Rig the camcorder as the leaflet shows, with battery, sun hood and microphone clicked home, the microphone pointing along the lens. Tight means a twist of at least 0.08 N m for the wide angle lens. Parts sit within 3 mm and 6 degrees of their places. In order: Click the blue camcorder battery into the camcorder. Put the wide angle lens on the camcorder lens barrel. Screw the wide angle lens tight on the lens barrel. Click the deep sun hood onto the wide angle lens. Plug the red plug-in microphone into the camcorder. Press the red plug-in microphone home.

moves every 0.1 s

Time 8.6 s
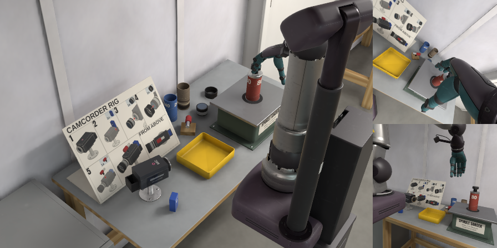C540 R579736596500600500422500562096t515488623i521606624m504606625r487607622l472604602e582649504

hold
Rm500498500
Ri498500500m500481499r500489501l500498501
Ri496500500m500456485r500458494l502476507
Ri495500500m502445462r502437467l506446496
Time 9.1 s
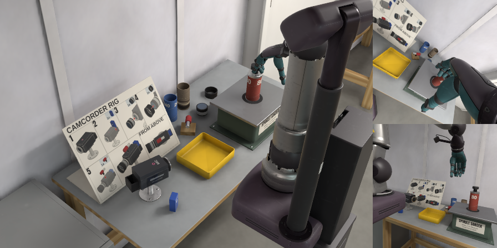C540 R579736596500600500422500562085t515488623i518605624m504571617r487575620l473588608e582649504

Rm502460457r503451448l507440468
Ri498500500m502484470l505463455
Rm501496488l501490466
Rm500499494l500500486
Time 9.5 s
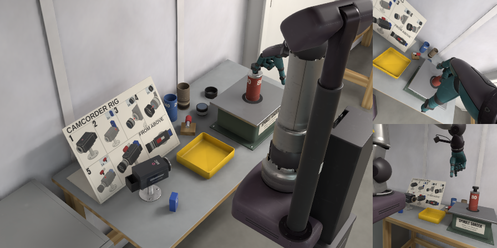C540 R579736596500600500422500562071t515488623i515605624m506543579r490540571l478538564e582649504

Rt500501500i500499500m500500495r500500495l500501494
R493506497500502500500t500512501i500489501
R483515494500505501500t500515501i500487501
R469526489500509501500t500515501i500485501
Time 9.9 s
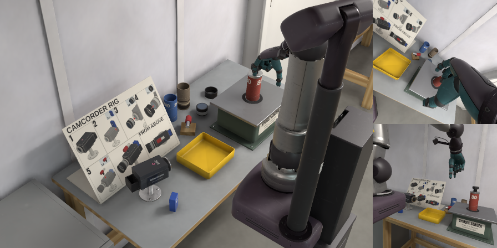C540 R576739595499600500424500565053t515501624i515593625m506544574r490540566l479539560e582649503

R459535486500513502500t500512500i500493500
R452540484500515502500t500504500i500495500m500500499r500500499l500500499
R449542482500516502500t500504500i500495500m500500501r500501500
R448543481500517502500t500503500i500496500m500500499r500500499
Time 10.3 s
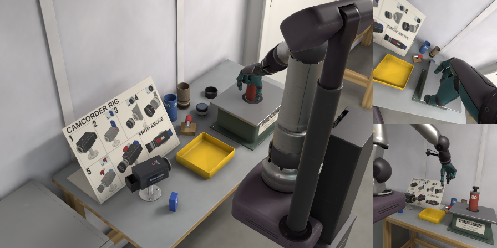C540 R560752590497600500436498576041t515508624i515585625m506544574r490540566l478539559e581649501

R448542480499517501500t500504500m500500498r500500498l501500499
R452539480499516501500t500502500i500497500m500500499r499500500l501500500
R457534480499515500500t499500500i499500500m500500501r500500501l500500501
R462529481499514500500t500499500l500500501
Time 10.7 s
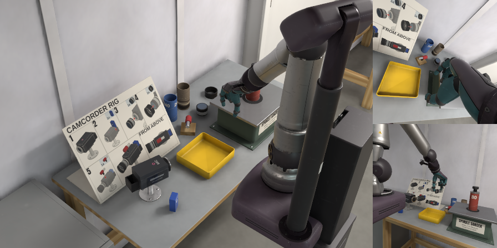C540 R544765583496600499451499587037t515511624i515583625m506544573r490540566l479539559e581649504

R469523483499511500500i500501500
R476516487500508500500e486501509
R482511489500506499500e481501503
R485508490500506499500e478501498
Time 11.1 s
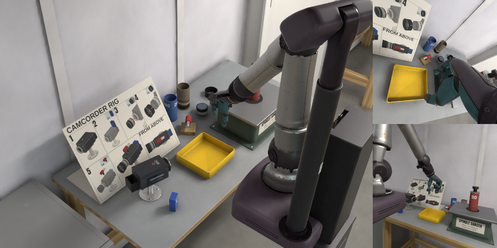C540 R536771579497600498459500591038t515510624i515583625m506544574r490540566l479539560e577649508

R485508490500506499500e478501498
R485509490500506499500e480502499
R486509491500505499500
R483511486499507499500
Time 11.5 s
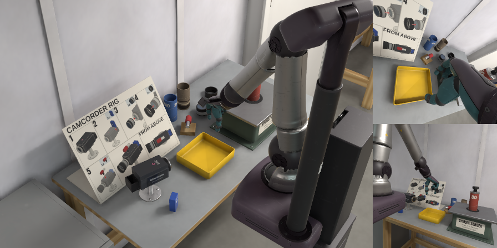C540 R531774576498600498466501594038t515510624i515583625m506544574r490540566l479539560e571650508

R474516474499511499500
R466521461498516498500
R464524450499518497500
R466524444499519497500
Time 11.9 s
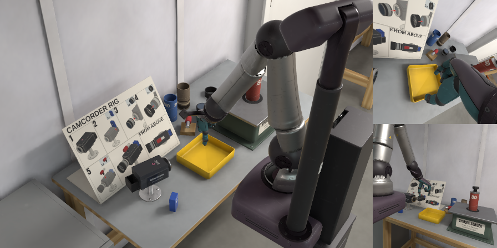C540 R520780564499600497483503598038t515510624i515583625m506544574r490540566l479539560e562651509

R470524440500519498500
R472523439500519499500
R474523438501518500500
R474523439501518500500
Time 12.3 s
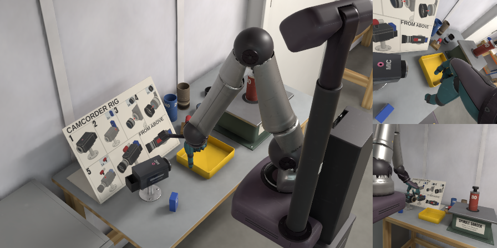C540 R510788544500600498505502600038t515510624i515583625m506544574r490540566l479539560e549655507

R472523441501517500500
R470523445501516500500
R469521454501513500500
R474518465501510500500e466522487
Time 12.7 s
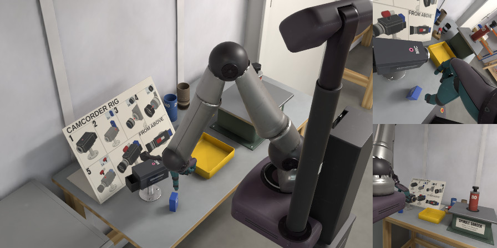C540 R500796526500600500522500597038t515510624i515583625m506544574r490540566l479539560e534663503

R483511480500506500500e479514491
hold
hold
hold
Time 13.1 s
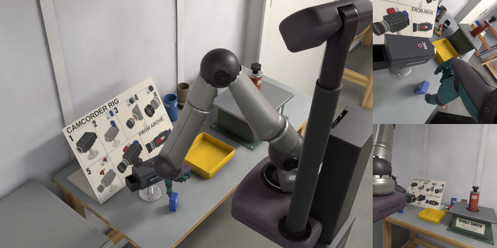C540 R497798523500600500526500597038t515510624i515583625m506544574r490540566l479539560e528666501

hold
hold
hold
R502498501
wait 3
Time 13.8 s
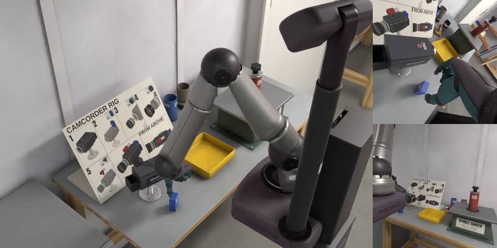C540 R497797523500600500526500597038t515510624i515583625m506544574r490540566l479539560e529666501

R500511498
R499522496
R499531496500499500500
R500532497
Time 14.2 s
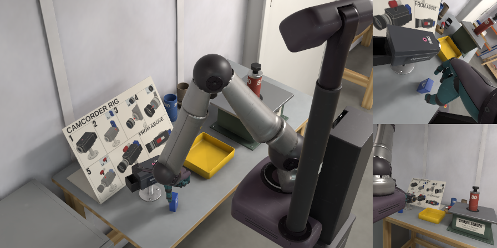C540 R496805522500600500526500597038t515510624i515583625m506544574r490540566l479539560e524670500

R501527499
R501522499
R501513500
hold
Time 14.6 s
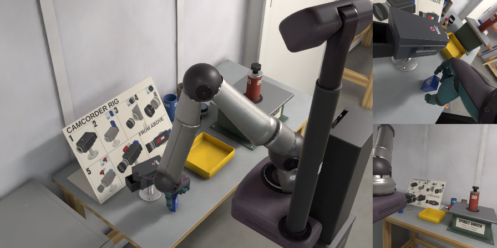C540 R496812522500600500525500597038t515510624i515583625m506544574r490540566l479539560e518676499

hold
hold
Rt500505500i500495500
hold
Ri500495500
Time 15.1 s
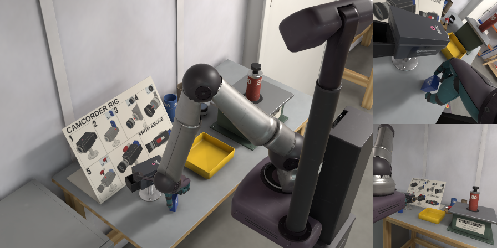C540 R496812522500600500525500597032t515514624i515579625m506544574r490540566l479539560e517676499

Rt500504500i500495500
Ri500495500
Rt500504500i500495500
Rt500504500i500495500
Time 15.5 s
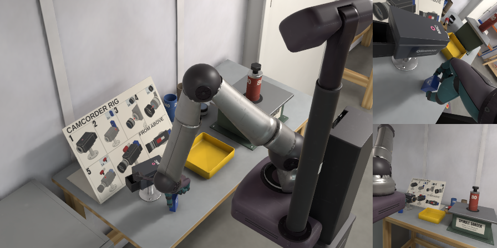C540 R496812522500600500525500597025t515518624i515573625m506544574r490540566l479539560e517676499

Rt500504500i500495500
Rt500504500i500495500
Rt500504500i500495500
Rt500501500i499500500
Rt500507498i500493498r500500499l500500499
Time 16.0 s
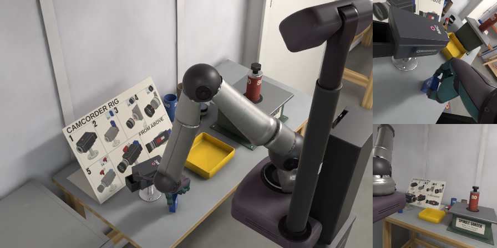C540 R496812522500600500525500597020t515521625i515570626m506544574r490540566l479539560e517676499

Rt501514497i502485496m500500497r500500497l500500497
Rt501520495i503479494l501500497
R501497500m500500497r500500497
R500485500t502520495m500500497r500500497l501501498
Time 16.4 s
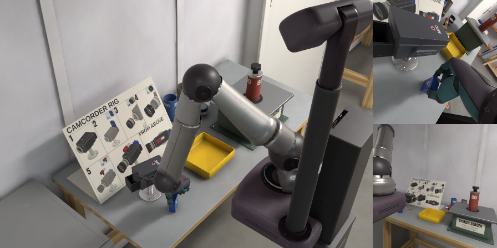C540 R496812522500600500525500597018t515522624i515568625m506544571r490540563l479539557e517676499

R498470499499498500500t502521495m500500497r500500497l501500498
R492455499498493499500m500500497r500500497l500500498e534469507
R486446498497487498500m500500497r500500497l500500498e542466509
R479443498496482497500e544468510
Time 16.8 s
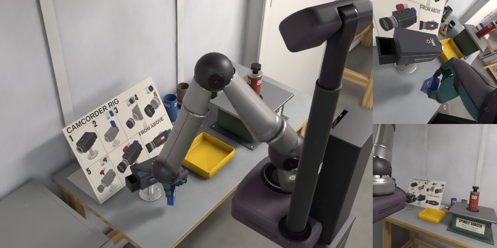C540 R494800521501600498519501598018t515523624i515568625m506544567r491540559l479539554e527667501

R475444498495479497500m500500497r500501498l500501498e542472511
R472447500496478498500
R471450502496477498500
R469454504498477500500m500501498r499501499l500501499
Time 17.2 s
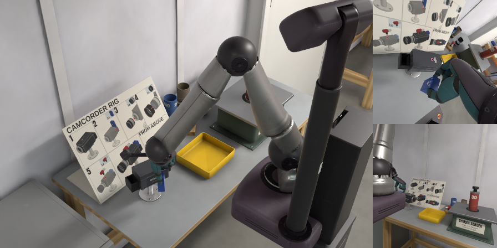C540 R485782521505600494495506600018t515523624i515568625m506544564r491541558l479540552e540659504

R468459507499477501500
R466468509501477502500
R465478512502477503500r500501499l500501499
R465489514503477504500
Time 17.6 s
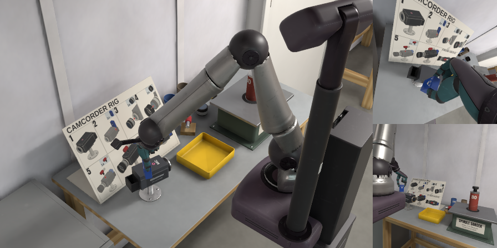C540 R473770523506600495468506595018t515523624i515568625m506545563r490542557l478542551e546656507

R466499515503478505500
R471510513503481505500
R477516510502485504500
R487515506501491503500
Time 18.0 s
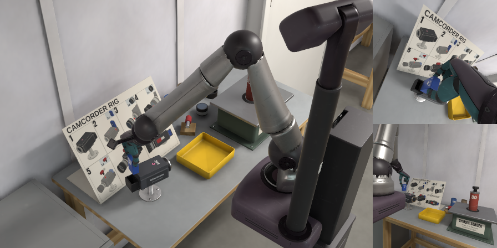C540 R462772528502600500448501585018t515523624i515568625m506545563r490542556l478542551e542658509

hold
hold
hold
hold
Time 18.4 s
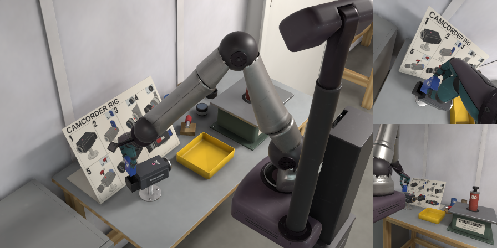C540 R461775529500600500444500583018t515523624i515568625m506545563r490542556l478542551e540659510

R502505502495500502500
R503511503490499504500
R504516505488500505500
R504517505490500504500
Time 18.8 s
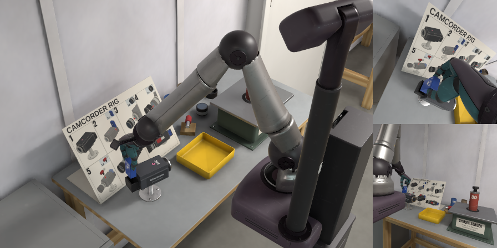C540 R461778529497600492444505583018t515523624i515568625m506545563r490542556l478542551e540660512

R504514504494500503500
R503510504
R502507504e495503498
R502505504e495503498
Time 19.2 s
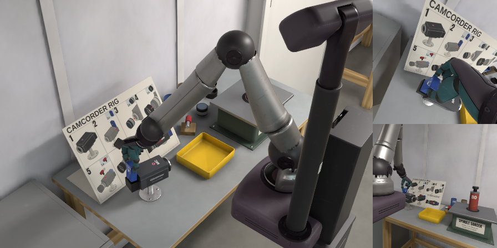C540 R461782531495599487444508582018t515523624i515568625m506545563r490542556l478542551e539661513

R502505504e495503498
R502505503e495503498
R501507499504500498500
R499508495509500496500
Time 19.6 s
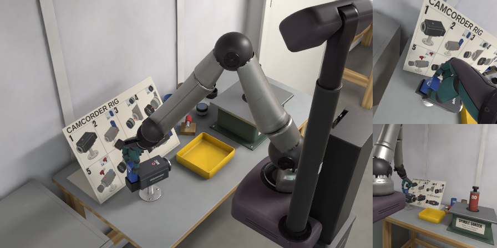C540 R462784531495599487444508582018t515523624i515568625m506545563r490542556l478542551e537662512

R498509492512500496500
R498509492511500496500
R500506495508500498500
R501504498
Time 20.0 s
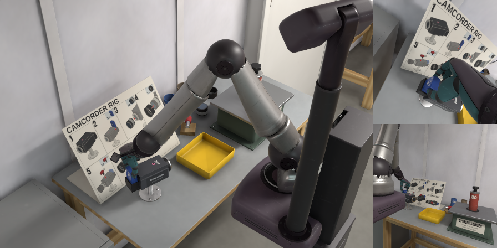C540 R461787529500600499444500583018t515523624i515568625m506545563r490542556l478542551e532664508

hold
hold
R501501500
hold
Rt500510498i501490498
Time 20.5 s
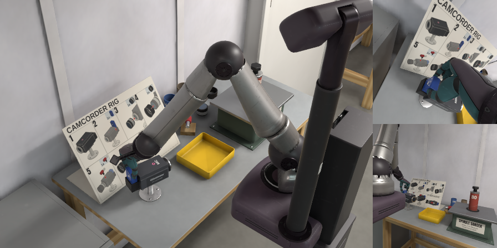C540 R461787529500600501444499583018t515523624i515568625m506545563r490542556l478542551e531665507

Rt500499500i500499500
R502500500t500498500i500502500
Rt500496500i500504500
Rt500492500i500510500m500499503r500499502l500499501
